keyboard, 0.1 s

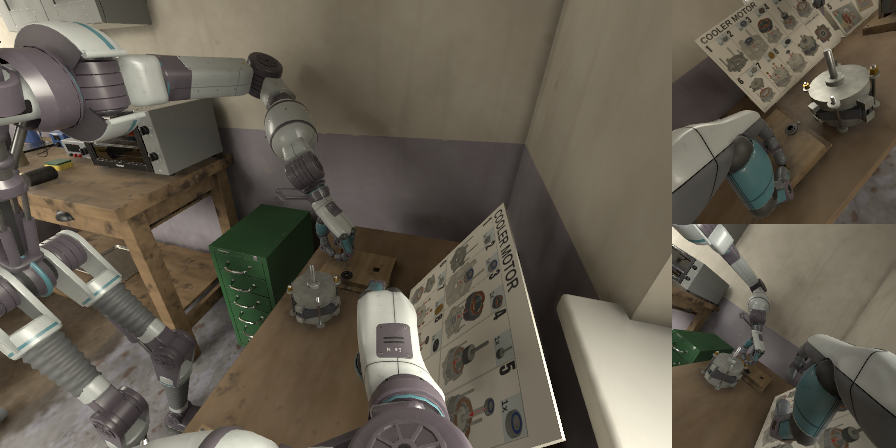R 46 366 295, 7 82 56, 10 -57 82, 19, tips 24 31 133, 25 86 135, 8 54 93. L -21 510 684, -2 100 2, -79 -3 61, 0, tips 24 -44 133, 28 -68 136, 8 -55 81. Base. Camera 535, -2 51 86, 100 4 0

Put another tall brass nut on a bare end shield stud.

L> r5 middle 0 -1 0
